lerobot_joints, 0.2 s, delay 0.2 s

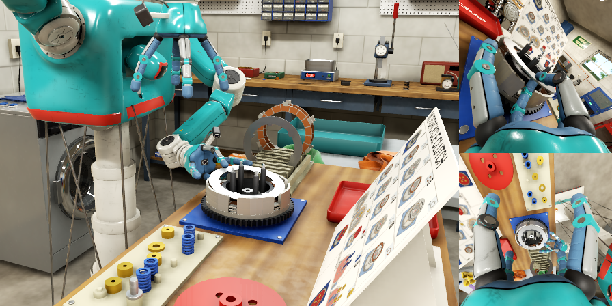R joints 130 92 -124 112 -65 82 93, 382 -405 1150, -1 0 -100, -50 87 1, 126, tips 0 -73 123, 72 0 123, 0 72 123, -72 0 123. L joints 64 -3 -110 85 -37 -82 -62, 387 -167 931, 83 -56 3, -2 2 100, 1, tips 0 10 123, 75 0 122, 0 -5 121, -75 0 122. Torso joints 508. Base. Camera 657 -1074 1242, -26 92 -28, 96 28 2
{"right_j1.pos": 129.9, "right_j2.pos": 92.4, "right_j3.pos": -123.6, "right_j4.pos": 111.9, "right_j5.pos": -64.9, "right_j6.pos": 81.8, "right_j7.pos": 93.2, "right_grip.pos": 100, "right_thumb_x.pos": 0.0, "right_thumb_y.pos": -72.6, "right_thumb_z.pos": 123.2, "right_index_x.pos": 72.4, "right_index_y.pos": 0.0, "right_index_z.pos": 123.3, "right_middle_x.pos": 0.0, "right_middle_y.pos": 72.4, "right_middle_z.pos": 123.3, "right_ring_x.pos": -72.4, "right_ring_y.pos": 0.0, "right_ring_z.pos": 123.3, "left_j1.pos": 64.5, "left_j2.pos": -3.2, "left_j3.pos": -110.0, "left_j4.pos": 84.8, "left_j5.pos": -37.0, "left_j6.pos": -82.5, "left_j7.pos": -61.8, "left_grip.pos": 1, "left_thumb_x.pos": 0.0, "left_thumb_y.pos": 9.6, "left_thumb_z.pos": 122.6, "left_index_x.pos": 74.9, "left_index_y.pos": 0.0, "left_index_z.pos": 121.6, "left_middle_x.pos": 0.0, "left_middle_y.pos": -4.7, "left_middle_z.pos": 121.1, "left_ring_x.pos": -75.2, "left_ring_y.pos": 0.0, "left_ring_z.pos": 122.2, "t1.pos": 508.2, "forward.pos": 0.0, "left.pos": 0.0, "turn_left.pos": 0.0}

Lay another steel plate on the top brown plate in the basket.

{"right_j1.pos": 129.8, "right_j2.pos": 92.3, "right_j3.pos": -123.6, "right_j4.pos": 111.8, "right_j5.pos": -64.9, "right_j6.pos": 81.8, "right_j7.pos": 93.2, "right_grip.pos": 100, "right_thumb_x.pos": 0.0, "right_thumb_y.pos": -72.5, "right_thumb_z.pos": 123.2, "right_index_x.pos": 72.3, "right_index_y.pos": 0.0, "right_index_z.pos": 123.3, "right_middle_x.pos": 0.0, "right_middle_y.pos": 72.3, "right_middle_z.pos": 123.3, "right_ring_x.pos": -72.3, "right_ring_y.pos": 0.0, "right_ring_z.pos": 123.3, "left_j1.pos": 65.6, "left_j2.pos": 0.4, "left_j3.pos": -111.4, "left_j4.pos": 93.0, "left_j5.pos": -37.4, "left_j6.pos": -83.8, "left_j7.pos": -64.0, "left_grip.pos": 9, "left_thumb_x.pos": 0.0, "left_thumb_y.pos": 10.1, "left_thumb_z.pos": 121.9, "left_index_x.pos": 78.0, "left_index_y.pos": 0.0, "left_index_z.pos": 120.6, "left_middle_x.pos": 0.0, "left_middle_y.pos": -13.8, "left_middle_z.pos": 122.3, "left_ring_x.pos": -78.2, "left_ring_y.pos": 0.0, "left_ring_z.pos": 121.2, "t1.pos": 508.2, "forward.pos": 0.0, "left.pos": 0.0, "turn_left.pos": 0.0}
